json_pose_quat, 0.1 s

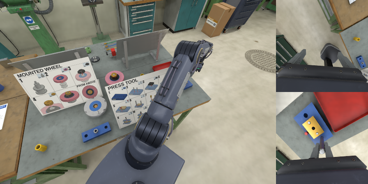R 83 -786 112, 0 0 -100, 56 -83 -1, 18. L 359 478 327, 0 0 -100, 42 -91 0, 110. Base. Head -52 55. Camera 16 -58 739, 36 -45 -82, -78 -62 0
{"right": {"position": [0.083, -0.786, 0.112], "rotation": [0.003, -0.956, -0.294, 0.002], "gripper": 0.018}, "left": {"position": [0.359, 0.478, 0.327], "rotation": [0.001, -0.976, -0.217, -0.001], "gripper": 0.110}, "base": [0.000, 0.000, 0.000], "head": [-0.902, 0.954]}

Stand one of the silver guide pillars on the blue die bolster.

{"right": {"position": [0.082, -0.786, 0.108], "gripper": 0.000}}
